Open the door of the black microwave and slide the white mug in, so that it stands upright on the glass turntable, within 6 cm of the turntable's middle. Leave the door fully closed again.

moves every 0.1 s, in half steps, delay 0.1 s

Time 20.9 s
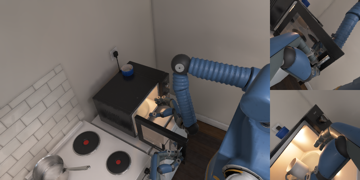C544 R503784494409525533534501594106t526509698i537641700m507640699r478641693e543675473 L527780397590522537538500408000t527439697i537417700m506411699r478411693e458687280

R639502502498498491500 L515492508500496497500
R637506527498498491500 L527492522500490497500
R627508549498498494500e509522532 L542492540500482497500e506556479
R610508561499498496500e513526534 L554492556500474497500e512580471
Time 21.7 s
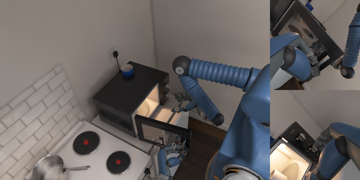C544 R540786504410532528530501595106t526509698i537641700m507640699r478641693e544683480 L536780411583522552553500415000t527439697i537417700m506412699r478412693e460702274

R566500573502502496500 L547492579500466497500
R569500580 L546492590502462496500
R573496588500500494500 L545492601500460497500
R575494593e529498552 L541494615502456499500
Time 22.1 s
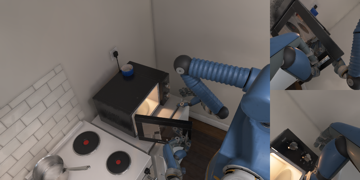C544 R550786516410534528529500596106t526509698i537641700m507640699r478641693e547686485 L542780424572521566567500426000t526439697i537417700m506412699r478412693e460717279

R574490595499500496500e528492547 L536492625500454500500
R563490583e523494539 L530492633502452499500
R549490566500502497500 L519492635500452497500
R530490538 L509492635500452497500
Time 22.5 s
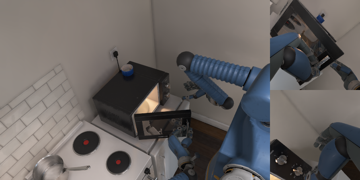C544 R561786531410536525527501596106t526509698i537641700m507640699r478641693e551687493 L547780445553521582584501445000t526440698i537417700m506412698r478412693e460733306

R514492517 L499492633500454497500e570598661
L489492631500452497500
R500496497 L479492629502452499500
L468494628502452499500
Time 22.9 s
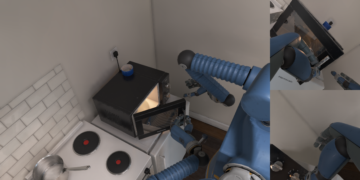C544 R563785535411536526528501596106t526509698i537641700m507640699r478641693e553686496 L545780468531522593595500469000t526440698i537418699m506412698r478412693e470750333

L458494626502452499500
L448494624502452499500e589544616
L442494616502452499500e590536607
L437494605502456499500e585526596
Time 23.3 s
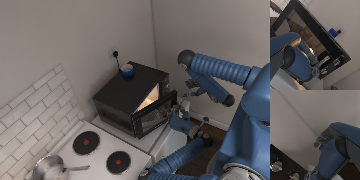C544 R563785535411536527529501596106t526509698i537641700m507640699r478641693e553686496 L537780489505521598600500495000t527440698i537418699m506413698r478412693e485759354

L438494590502460499500
L445494571502468499500
L454496553502474499500
L463496537502482499500
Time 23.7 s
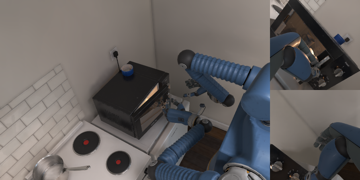C544 R563785535411536527529501596106t526509698i537641700m507640699r478641693e553686495 L526780504484521596599500517000t527440698i537418699m506413698r478412693e498762369

L470496526502486499500
L473496521502488499500
L476496518502490499500
L474496519502490499500
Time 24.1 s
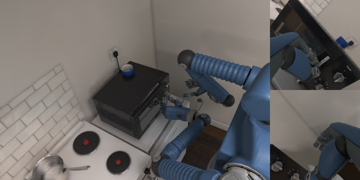C544 R563785535411536527529500596106t526509698i537641700m507640699r478641693e553686495 L521780509475521594597500525000t527440698i537418699m506413698r478412693e503762375

L474496519502490499500t506467487r500502499
L472496516500490500500t505467487i499517493r500503499
R500496497 L469498511500490500500t504467487m501502499r500503499e516502513
Lr500501500
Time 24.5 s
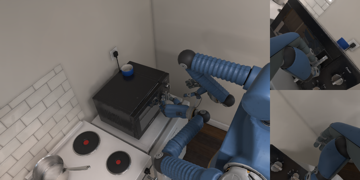C544 R564785535411536527529501596106t526509698i537641700m507640699r478641693e553686495 L519780513470521593595499531000t527438697i538421699m507421695r478414692e506761379

L480500501r500501500
hold
Lr500502500
hold
hold
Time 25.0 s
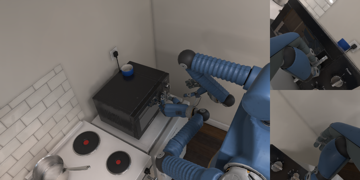C544 R564785535411536527529501596106t526509698i537641700m507640699r478641693e553686495 L517779514468521592594499533000t527438697i538422698m508421695r478414693e508762380

L485500495r500503499
R500496497
R498496494
hold
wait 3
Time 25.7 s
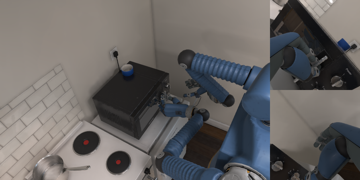C544 R563785534411536527529501596106t526509698i537641700m507640699r478641693e553686495 L517779514468521592594499533000t527438697i538422698m508421695r478415693e508762380

L493498495t503470488i498513494m500498501r501501500
L500494494t502490495i499494500m499486503r500490501
L503496492t500514500i501475502m499477504r499483501
L502496487t500525501i500469501m499470504r500476501
L501500486t500526502i500476501m500472504r500483500
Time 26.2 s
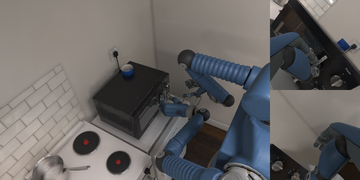C544 R563785534411536527529501596106t526509698i537641700m507640699r478641693e553686495 L518779514468521592594499533000t527438696i538416698m508413695r478406693e508762380

R500496497 L497504487t500514501i499477501m500476503r501489500
L495506488i498478501m500479503
L497508487i499479502m500482503
L496506483i499482502m500485503r500499500
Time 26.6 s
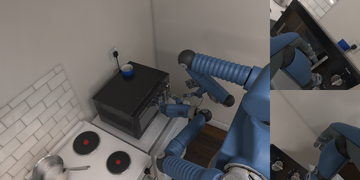C544 R563785534411536527529501596106t526509698i537641700m507640699r478641693e553686495 L520779512468521592594499533046t527463698i537393697m507390698r478387694e509763380

R500496497 L496506480i500485503
R502496496 L499504472i500487503m500494502
L504504462m500499501
L513506444501502502500i501492502m500506500
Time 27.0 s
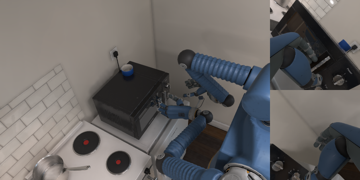C544 R563785534411536527529501596106t526509698i537641700m507640699r478641693e553685495 L521779509468521592594499533058t527463698i536383699m507376701r478387694e508763378

L524510427503502503500i501496501m500510499
L532516406508500503500i501507500m500509499e492536448
R502496496 L538518394514500507500i500511499e510566426
L539522392517500507500i500510498e528588407
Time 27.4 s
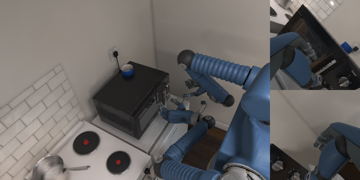C544 R563785534411536527529501596106t526509698i537641700m507640699r478641693e553686495 L523781499468520593594499533056t527463698i537377701m507385700r478387694e505766373

L534520402517500507500i500505499e538592401
L525514431i500502500e534566426
hold
R500498500
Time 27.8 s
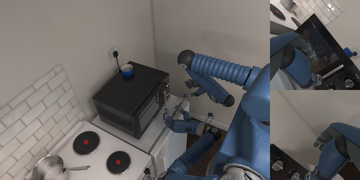C544 R563785534411536527529501596106t526509698i537641700m507640699r478641693e553686495 L529783483468512594594500533051t527463698i537387700m507387700r478387694e509779359

hold
hold
R502496496
hold
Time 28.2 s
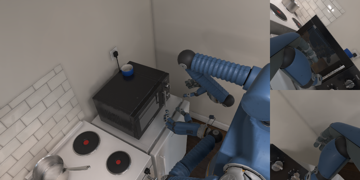C544 R563785534411536527529501596106t526509698i537641700m507640699r478641693e553686495 L530784482467510594594500533050t527463698i537387700m507387700r478387694e511780357

hold
hold
hold
hold
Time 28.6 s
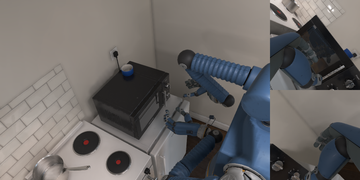C544 R563785534411536527529501596106t526509698i537641700m507640699r478641693e553686495 L530784482467510594594500533050t527463698i537387700m507387700r478387694e511780357

hold
hold
hold
hold
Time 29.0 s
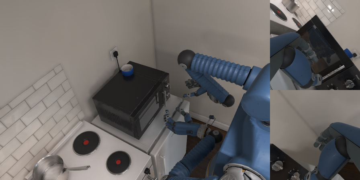C544 R563785534411536527529501596106t526509698i537641700m507640699r478641693e553686495 L530784482467510594594500533050t527463698i537387700m507387700r478387694e511780357

hold
hold
hold
hold
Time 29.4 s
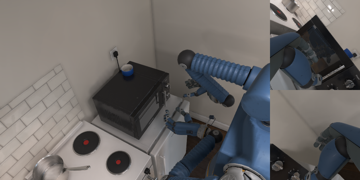C544 R563785534411536527529501596106t526509698i537641700m507640699r478641693e553686495 L530784482467510594594500533050t527463698i537387700m507387700r478387694e511780357

done
